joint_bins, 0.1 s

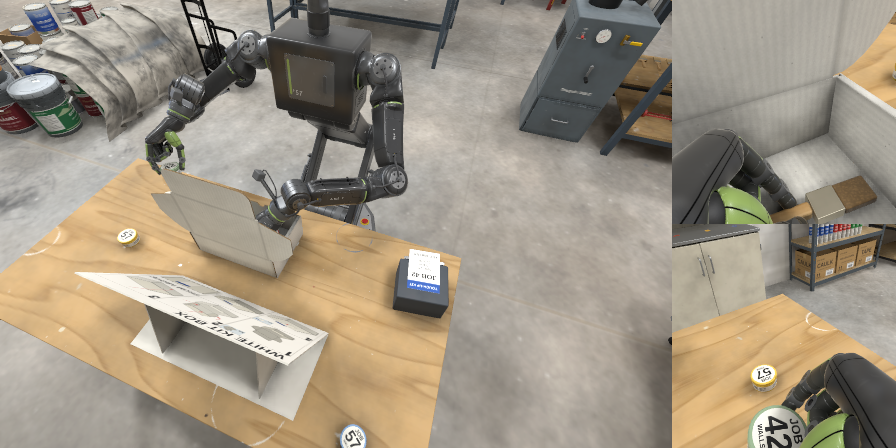R joints 39 45 -24 129 27 -100 101, 507 -252 158, 48 38 -79, 62 -78 0, 28, tips 15 16 124, 15 74 125, 6 45 63, -10 43 56, -22 42 51. L joints 48 22 -50 89 48 -56 49, 561 -16 17, -9 -56 -82, -99 16 -1, 1, tips 18 -34 125, 16 -56 125, 7 -45 63, -11 -43 56, -22 -42 51. Torso joints 336. Base. Camera 974 425 767, -58 -22 -78, -37 93 1

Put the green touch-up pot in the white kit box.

128 128 128 128 128 128 128 35 128 128 128 128 128 128 128 128 128 128 128 128 128 128 128 128 128 128 128 128 128 128 8 128 131 128 128 125 129 128 128 128 128 128 128 128 128 128 128 128 128 128
